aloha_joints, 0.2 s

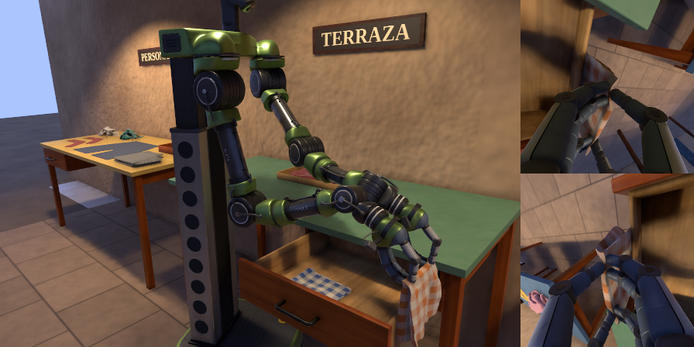R joints 14 8 103 -15 -46 -159, 641 -385 849, 43 -14 -89, -78 45 -44, 0, tips 0 -11 146, 12 6 147, -12 5 147. L joints -45 46 43 -50 -36 -118, 689 -280 849, 41 -17 -90, 88 -17 44, 0, tips 0 12 145, 12 -5 146, -12 -5 147. Torso joints 557. Base. Camera 615 -1296 1355, -35 90 -26, 94 35 -4
[-0.783, 0.802, 0.743, -0.870, -0.631, -2.068, 0.00, 0.000, 0.012, 0.145, 0.012, -0.005, 0.146, -0.012, -0.005, 0.147, 0.241, 0.131, 1.804, -0.261, -0.800, -2.782, 0.00, 0.000, -0.011, 0.146, 0.012, 0.006, 0.147, -0.012, 0.005, 0.147, 0.557, 0.000, 0.000, 0.000]

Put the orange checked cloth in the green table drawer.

[-0.793, 0.728, 0.833, -0.815, -0.675, -2.122, 0.00, 0.000, -0.007, 0.136, 0.012, 0.009, 0.139, -0.012, 0.012, 0.138, 0.233, 0.073, 1.826, -0.269, -0.803, -2.772, 0.00, 0.000, 0.011, 0.135, 0.012, -0.009, 0.139, -0.012, -0.013, 0.138, 0.557, 0.000, 0.000, 0.000]
